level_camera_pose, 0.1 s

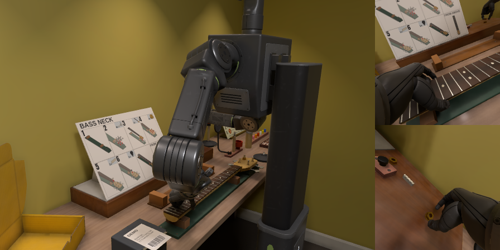R 3 494 1539, 1 100 1, -86 0 52, 17, tips 12 19 105, 12 60 105, 6 36 62, -8 34 56, -18 33 50. L 5 520 941, 24 90 37, 84 0 -55, 34, tips 13 -8 104, 13 -71 106, 5 -38 53, -8 -36 47, -18 -35 43. Base. Camera 525, 1 24 97, 100 -3 0
R501623635501600501414500552017t500500500i500500500m500500500r500500500l500500500 L501630485524590537584500445034t500500500i500500500m500500500r500500500l500500500 B500500500

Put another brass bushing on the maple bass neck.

R500627635500600501414499551017 L501630485524590537584500445019t501485499i500514499
